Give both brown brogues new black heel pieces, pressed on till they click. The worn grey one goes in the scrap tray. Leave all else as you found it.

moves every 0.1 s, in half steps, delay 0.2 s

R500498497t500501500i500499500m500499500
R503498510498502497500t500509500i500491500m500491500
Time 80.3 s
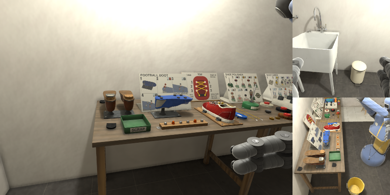C518 R546542278410529468468504595152t500408677i515590678m485590678e628455399

R505500534495504494500t500512500i500488500m500488500
R510500563490510487500t500511499i500489499m500489499
R514498592486514481500t500508499i500490499m500490499
R519496608486516478500t500507500i500489500m500489500e589522601
R519498618485518476500t500506500i500488500m500488500e601522597
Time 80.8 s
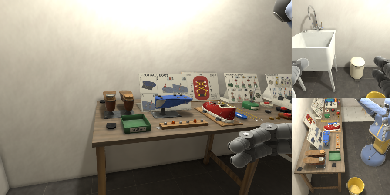C518 R548542289411534471474511596133t500421677i515577678m485577678e633457407

R519498618483522478500t500506500i500488500m500488500
R516498618483524478500t500507500i500488500m500488500
R516500618485524476500t500508500i500488500m500488500
R517500620486524478500t500508500i500488500m500488500e600526563
R517498620486526481500t500509500i500495500m500495500e597524552
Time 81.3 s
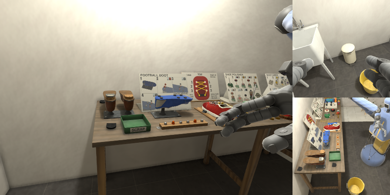C518 R552542323415549481496530595106t500431677i515559678m485559678e658463433

R517496620486528481500t500509500i500495500m500495500e591524544
R516498618487528480500t500510500i500496500m500496500e583522537
R516498618488528481500t500510500e576520531
R516500618489530486500t500502500i500496500m500496500e569520526
R516498621489530486500t500516498i500485498m500485498e566520521
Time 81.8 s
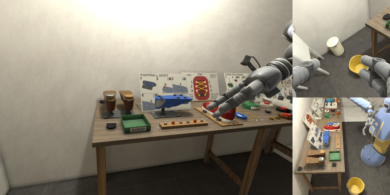C518 R556543357423563494526541588082t500445677i515549678m485549678e683470448

R517500620491532484500t500504500i500497500m500497500e558516517
R517498620492532486500t500517498i500491499m500491499e550514513
R516498618493532488500t500495501i500508501m500508501e543512510
R516498618493534490500e536510508
R517498620494536492500e532508506
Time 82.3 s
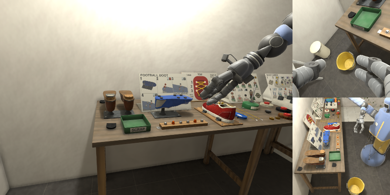C518 R560543392432573507555543572058t500459676i515540677m485540677e699475454

R516498618496534491500
R516498621497534492500
R515498619498536494500
R516498618498536494500e512490493
R516498618499536496500e513470480
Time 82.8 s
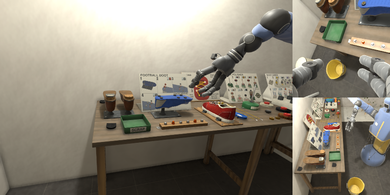C518 R563544423442579520575543550074t500451677i515547678m485547678e708478456

R516496618500536497500e506476485
R516496618502536499500e503470480
R514498615504534499500e495474484
R514496605504532499500e488492494
R509498586503528500500e486502501
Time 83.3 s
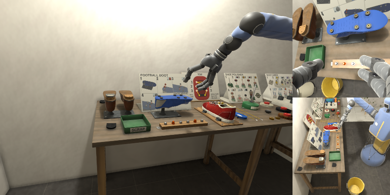C518 R568544461456582536590541518074t500451677i515547678m485547678e711473453

R507496560504520502500
R504494532506512501500
R499494508
hold
hold
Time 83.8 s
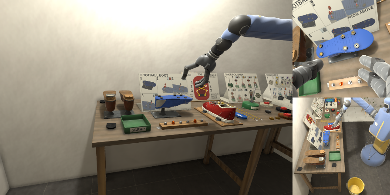C518 R570544479463581545591541501074t500451677i515547678m485547678e709472452

hold
hold
hold
R498494494
hold
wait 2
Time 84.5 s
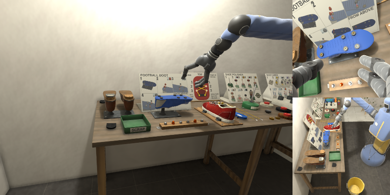C518 R569544479463581546591541502074t500451677i515547678m485547678e708471452

R500496497 B501500501
B507499504
B514499509
B522498514
B530497518
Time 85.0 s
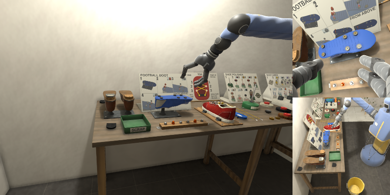C518 R567543479462581546591541503074t500451677i515547678m485547678e706471453

B536497522
B541497526
B546497529
B550497532
B552497533
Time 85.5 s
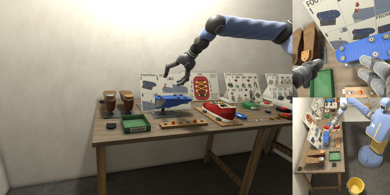C518 R539544485459581542591541510074t500451677i515547678m485547678e683471468

B554496534
B553496534
R502496496 B551497533
B549497531
B546497529
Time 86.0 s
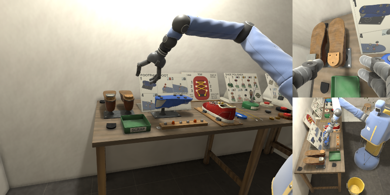C518 R496544487454581537589541521074t500451677i515547678m485547678e641471489

B541497526
B535497522
B528497518
B521498513
B513499508
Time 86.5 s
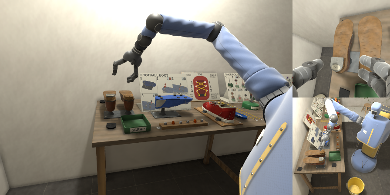C518 R462544486451581532586541530074t500451677i515547678m485547678e605471502

hold
hold
hold
hold
hold
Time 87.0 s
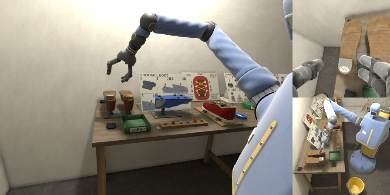C518 R456543485450581531585541532074t500451677i515547678m485547678e596471505

R492512496495500494500e487492490
R485526496488500484500e470482477
R475544496484498475500e442496476
R467560500478498467500e417518480
R464566499476498465500e405530477
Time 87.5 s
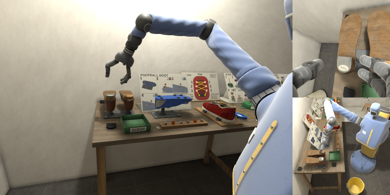C518 R453548485457586526589535530074t500451677i515548678m485548678e592468502

R466560498477498470500e406520465
R476544495482500476500e427502460
R486526495488500484500e446502468
R495510496
R499502498499500498500
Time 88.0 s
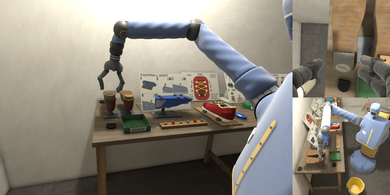C518 R445565484484598508595514526074t500451677i515548678m485548678e570471493

hold
hold
hold
hold
R500504500497500492500t500503500i500498500m500498500
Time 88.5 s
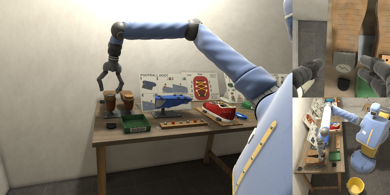C518 R445566484485599506596512526074t500451677i515548678m485548678e567472491

R500512503492498483500t500510498i500492499m500492499
R497522500492498479500t500504500i500497500m500497500e440506460
R499526498494500482500t500499500e446498455
R502522499497500490500e465502474
R503516500i500502500m500502500e485510496
